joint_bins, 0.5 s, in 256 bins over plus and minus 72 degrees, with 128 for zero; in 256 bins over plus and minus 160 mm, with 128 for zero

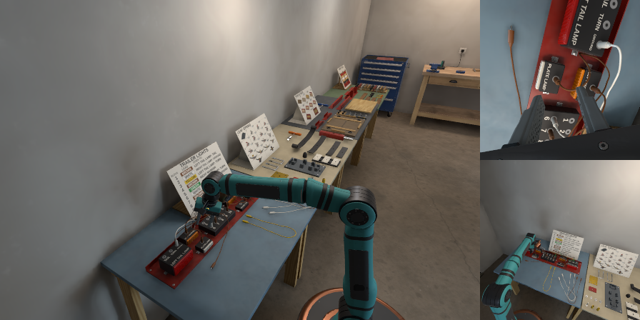R joints 21 5 92 5 69 72, 723 -240 994, 26 -2 -96, 96 -8 26, 43. Base. Camera 584 721 1859, -2 -87 -49, -100 4 -1

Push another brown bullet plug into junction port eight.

141 117 154 174 115 146 129 128 128 128
